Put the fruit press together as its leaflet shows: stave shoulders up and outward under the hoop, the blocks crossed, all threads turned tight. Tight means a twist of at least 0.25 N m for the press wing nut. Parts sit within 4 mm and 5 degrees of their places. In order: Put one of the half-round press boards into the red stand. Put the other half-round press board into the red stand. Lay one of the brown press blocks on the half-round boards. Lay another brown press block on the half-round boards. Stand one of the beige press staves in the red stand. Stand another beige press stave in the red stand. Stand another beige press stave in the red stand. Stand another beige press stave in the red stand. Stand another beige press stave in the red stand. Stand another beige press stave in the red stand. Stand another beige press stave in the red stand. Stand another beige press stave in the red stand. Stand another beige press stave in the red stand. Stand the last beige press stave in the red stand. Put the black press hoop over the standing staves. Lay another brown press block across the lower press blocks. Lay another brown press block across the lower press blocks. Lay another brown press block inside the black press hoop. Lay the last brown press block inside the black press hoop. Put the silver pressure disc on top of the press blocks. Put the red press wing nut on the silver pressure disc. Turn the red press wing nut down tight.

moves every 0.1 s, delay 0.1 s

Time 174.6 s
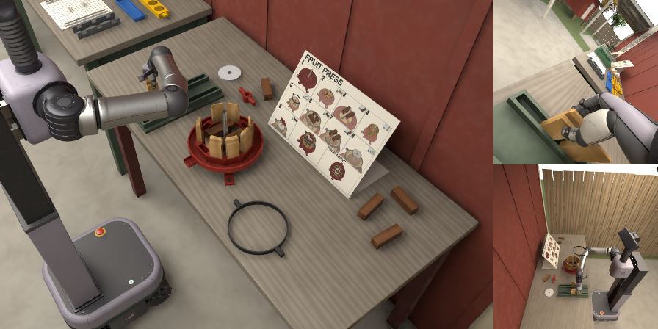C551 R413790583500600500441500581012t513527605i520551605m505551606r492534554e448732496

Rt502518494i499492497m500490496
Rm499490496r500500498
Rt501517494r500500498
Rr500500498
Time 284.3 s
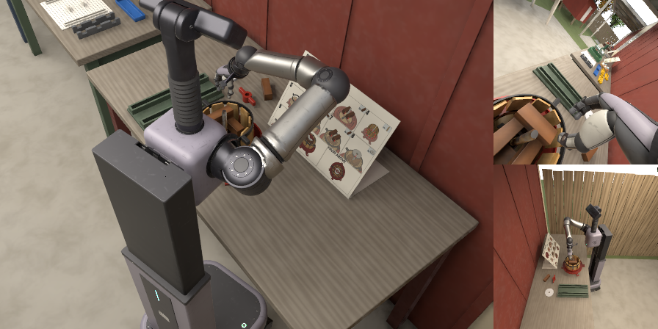C551 R483754532498600497441501581035t513516604i520563606m505563605r492534555e550691465

hold
hold
B500504499
B500511497
B500518495
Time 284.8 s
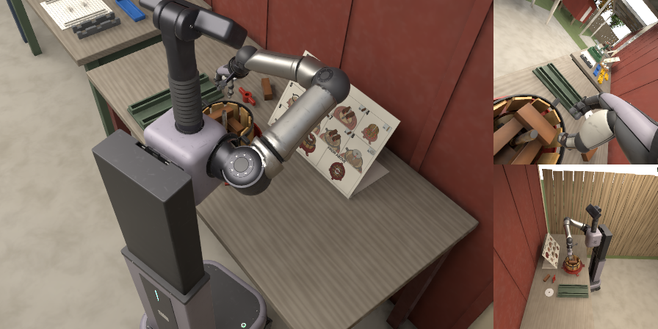C551 R483754533498600497441501581035t513516604i520563606m505563605r492534555e549691465

B499526494
B499533492
B499540490
B500546488
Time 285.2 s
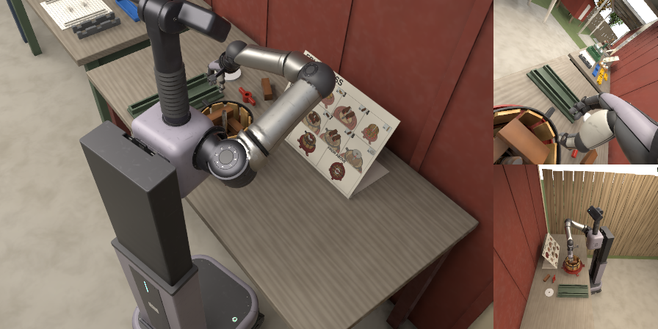C551 R475754540498600497443501582035t513516604i520563606m505563605r492534555e541691470

B500552486
B499557485
B499561484
B499565484
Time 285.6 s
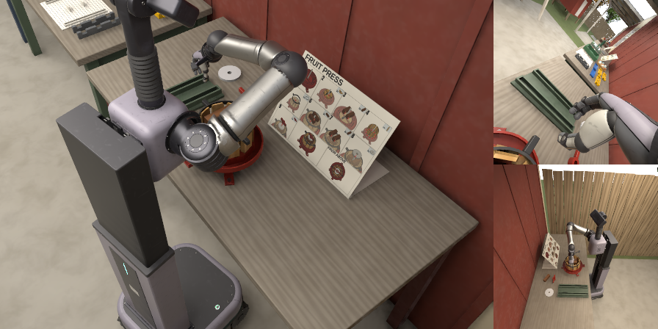C551 R461754553497600497446501584035t513516604i520563606m505563605r492534555e525691480

B499568483
B499570482
B500571481
B500572481
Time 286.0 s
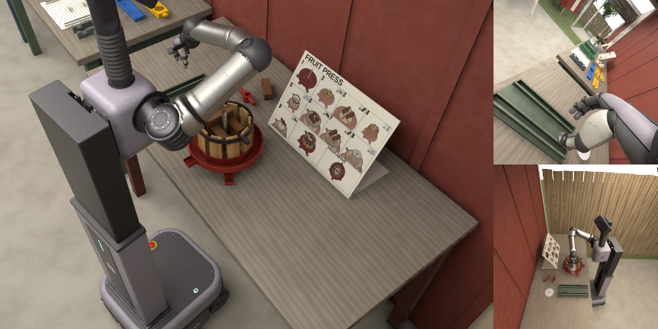C551 R444754572497600497451501587035t513516604i520563606m505563605r492534555e505691495

B500571482
B499570482
B499568482
B499566483
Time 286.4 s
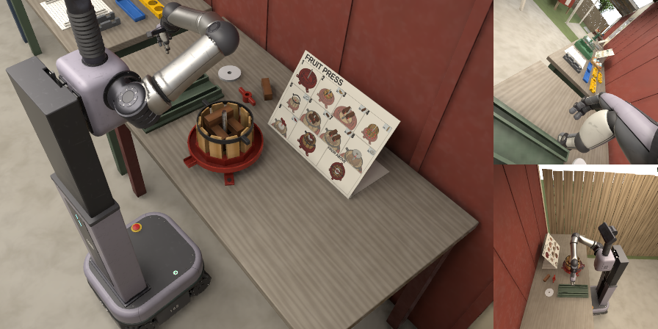C551 R427754592497600497456501590035t513516604i520563606m505563605r492534555e484691511

B500562484
B500558485
B499553487
B499547488
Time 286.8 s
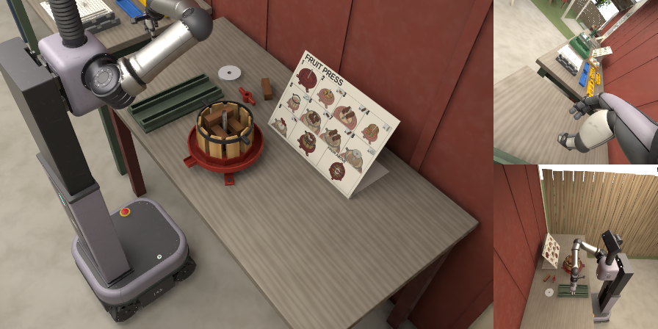C551 R414754610497600497460501592035t513516604i520563606m505563605r492534555e466691527

B499540489
B499534491
B499527493
B500520495
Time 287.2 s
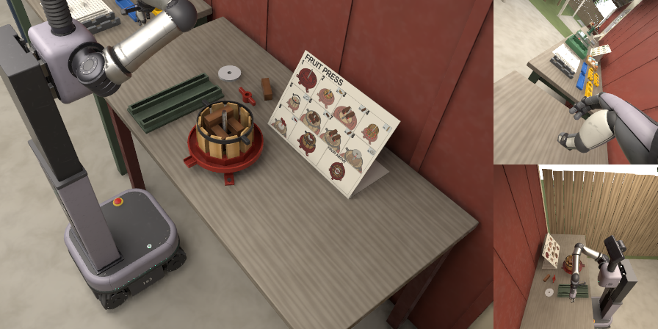C551 R405754622497600498463501593035t513516604i520563606m505563605r492534555e453691539

B500513497
hold
hold
hold
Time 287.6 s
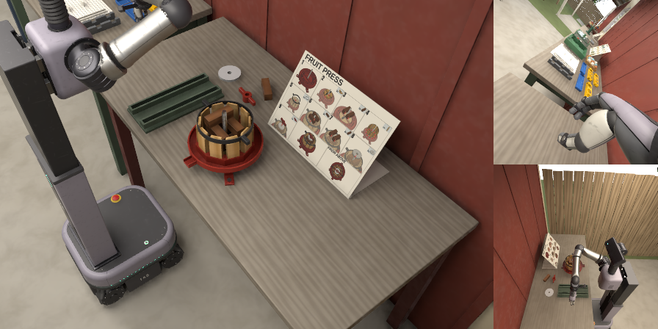C551 R404754625497600497464501593035t513516604i520563606m505563605r492534555e451691542

hold
hold
hold
R508492498500505500500
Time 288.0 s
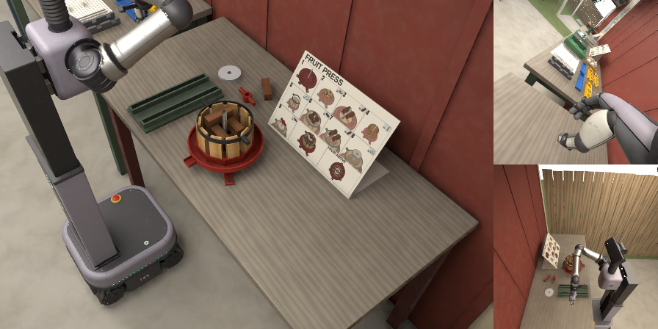C551 R404754624497600498464501593035t513516604i520563606m505563605r492534555e451691542

R520486494500511500500t500496500i500503500m500504500
R536487490500517500500t500495500i500504500m500505500
R547495487500520499500t500496500
R554502486500522499500e507496469
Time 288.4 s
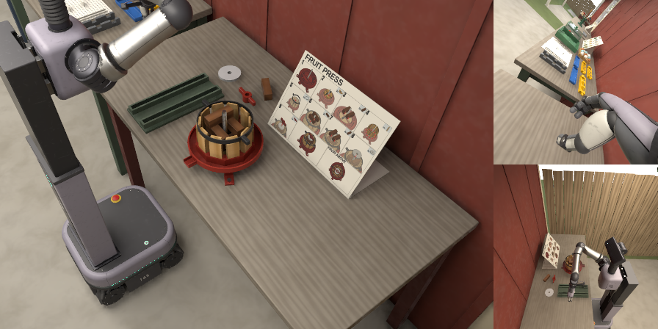C551 R412751622497600498477501597042t513512604i520566606m505567606r492534555e451688537

R555507486500523499500e507500471
R555511486500523499500e507502474
R555513486500523499500e505502477
R555515486500523499500e505503480
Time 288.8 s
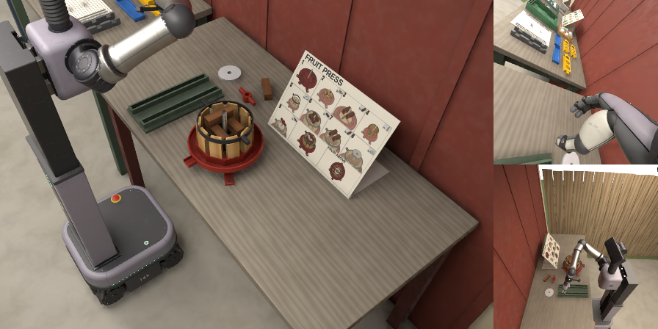C551 R434754616497600499508501600044t513511604i520567606m505568605r492534555e454688525

R554516486500523499500e505505483
R554517486500524499500e505506486
R554518486500524499500e505508489
R553519486500523499500
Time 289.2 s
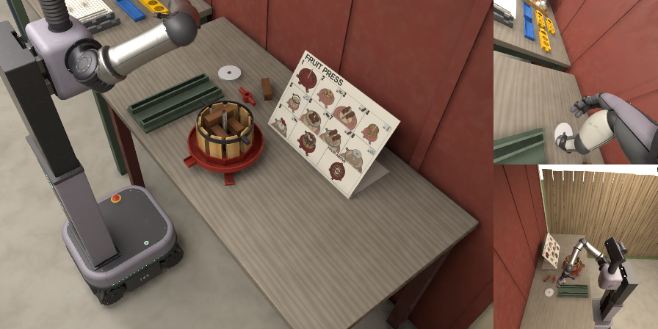C551 R454760611497600500536501593044t513511604i520567606m505568605r492534555e456690519

R553519486500523499500
R552520486499523499500
R552521487499523499500
R552522487499523499500
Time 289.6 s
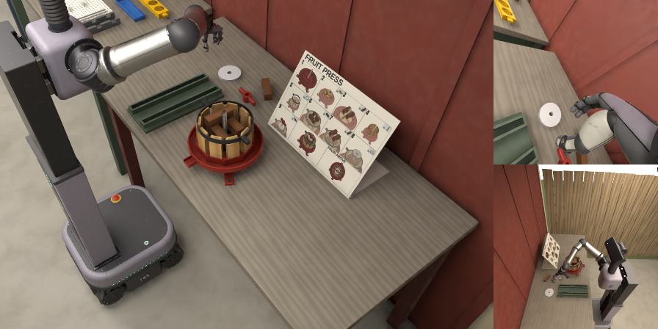C551 R470766607498600500557501582044t513511604i520567606m505568605r492534555e457692518

R552523487500523499500e506516504
R551524487500523499500e506518506
R551525487500523499500e506519509
R550525487500523499500e505519513
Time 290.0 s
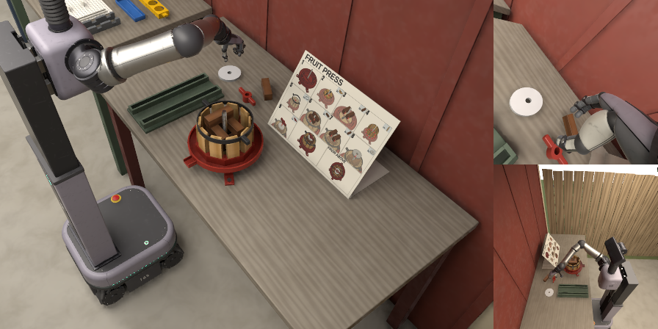C551 R491776602498600501580501560044t513511604i520567606m505568605r492534555e460699520

R549526487499523499500e505522516
R548528488499523499500
R547531488499523499500
R544534489500523499500
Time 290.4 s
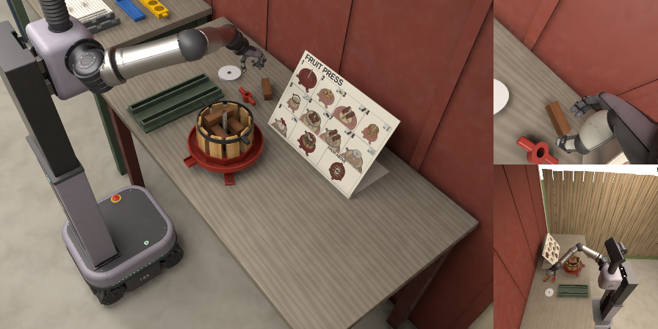C551 R507784598499600500592501539044t513511604i520567606m505568605r492534555e461705524

R538536490500522498500
R526533493500517498500
R513528497500511499500
R504517499
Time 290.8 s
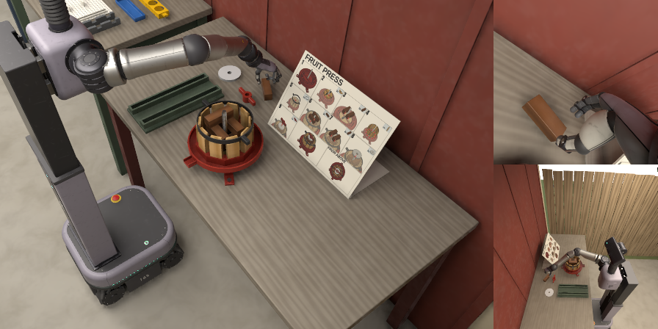C551 R520798594499600500599501514044t513511604i520567606m505568605r492534555e461717535

hold
R499501500500501499500
hold
hold
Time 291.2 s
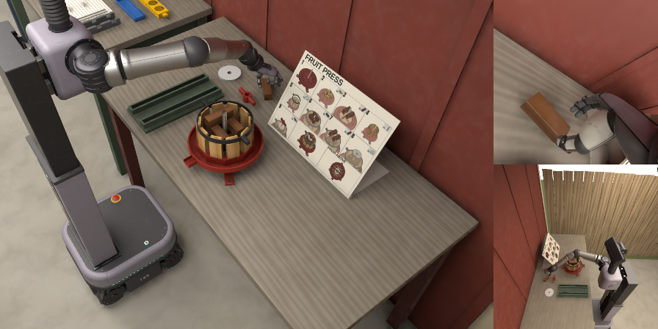C551 R520800594500600500599500512044t513511604i520567606m505568605r492534555e460719536

R499508501t500501500i500499500m500498500
R498516501
R498521500m500499500
R499518500
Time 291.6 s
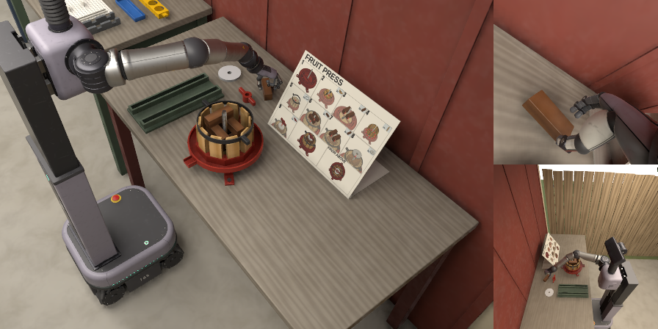C551 R520805594500600500599500512042t513512604i520566606m505566606r492534555e460722537

R499512500
hold
hold
hold
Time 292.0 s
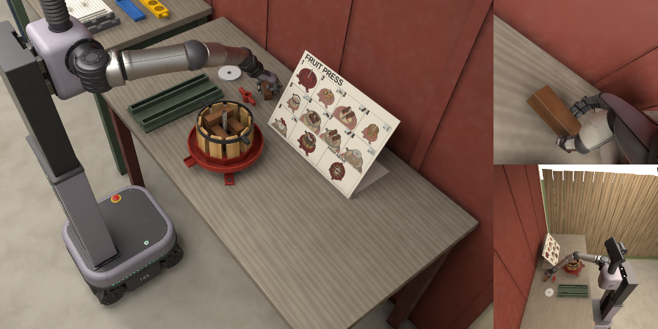C551 R520808594500600500599500512042t513512604i520566606m505566606r492534555e460724538

Rt500504500i500495500m500495500
Rt500505500i500494500
Rt500505500i500494500m500495500
Rt500504500i500493500m500494500
Rt500504500i500493500m500495500
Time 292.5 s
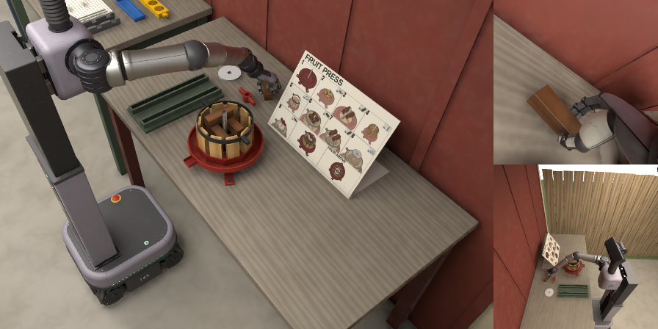C551 R520808594500600500599500512032t513516604i520561606m505562606r492534555e460724538

Rt500504500i500493500m500494500
Rt500501500i500497500m500499500
Rt500509498i499494498m500496498r500500499
Rt501519495i498491496m500493496r500500497
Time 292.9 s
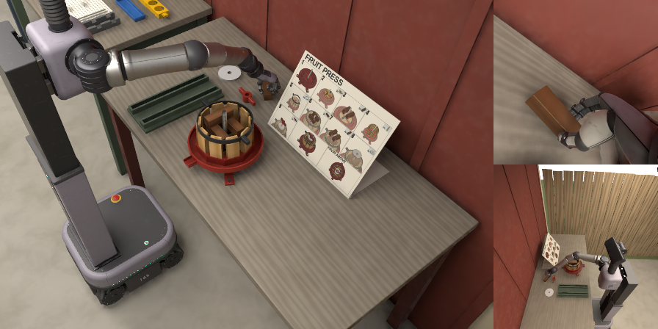C551 R520808594500600500599500512027t513517605i520556606m505557606r492534555e460724538

Rt502525493i498488496m500490496
hold
Ri499487497m499490497r500500498
Ri498487496m499489496r500500498
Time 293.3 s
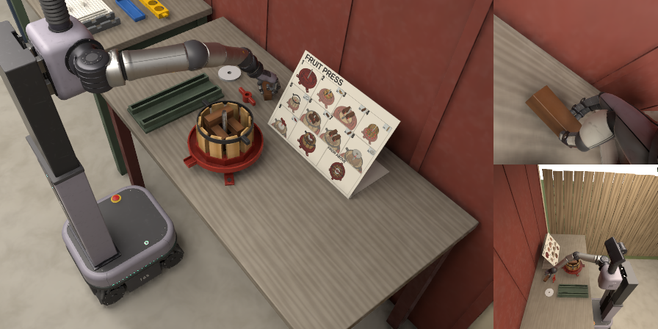C551 R520808594500600500599500512025t512519604i520556606m506557605r492534552e460724538

Rt503523493r500500498
hold
Rm500490496r500500498
hold
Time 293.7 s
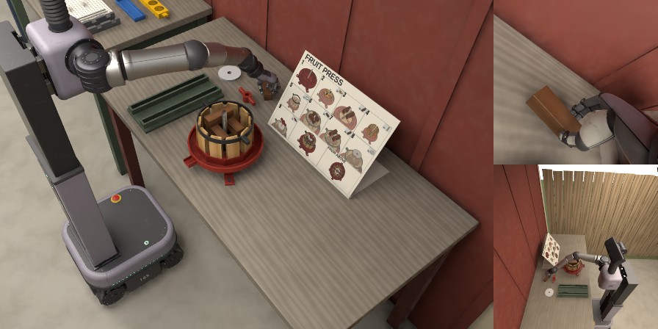C551 R520808594500600500599500512025t512519605i519556606m505556605r492534549e460724538

hold
R498482500500496500500i499487496r500501498e504489490
R498464499500492500500e506476482
R496447498500486500500e507465471
R493439496500481500500
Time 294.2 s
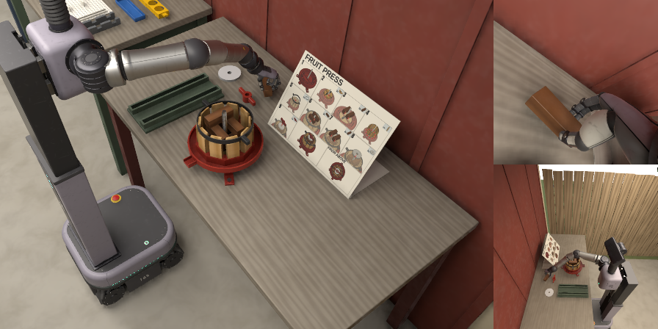C551 R520801594500600500598500518025t513519605i520556606m505556605r492535547e461721536

R491435495500478500500
R489434493500477500500
R486435491500476500500e497470456
R483436489500476500500e496476456
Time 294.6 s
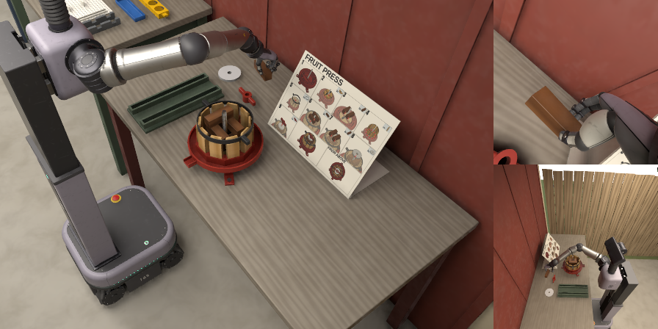C551 R518779592500600500591500542025t513519605i520556606m505556605r492535547e462707523

R480437486500476500500e494481455
R478438484500477501500
R476440481500477501500
R474442478500477501500
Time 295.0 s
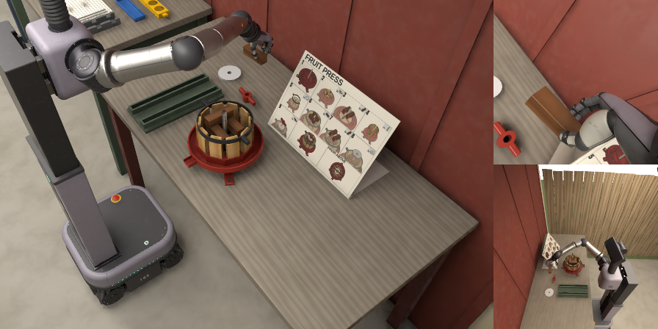C551 R510755586500600500573500569025t513519605i520556606m505556605r492535547e459698504

R473444476500476500500
R472445473500476500500
R472447470500476500500e488503465
R473449466499476501500e489506469
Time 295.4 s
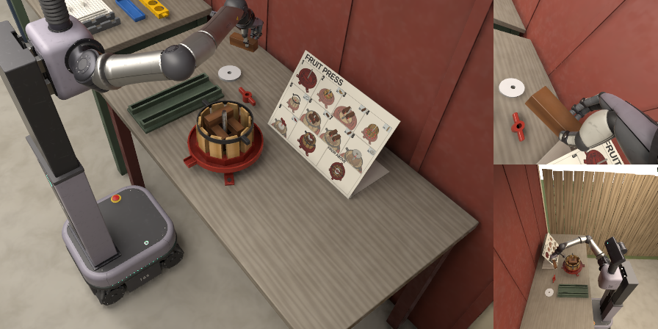C551 R502738578501600501553499585025t513519605i520556606m505556605r492535547e456697494

R474453461499476501500
R475457457499476501500
R478462452500477501500
R481469447500477501500
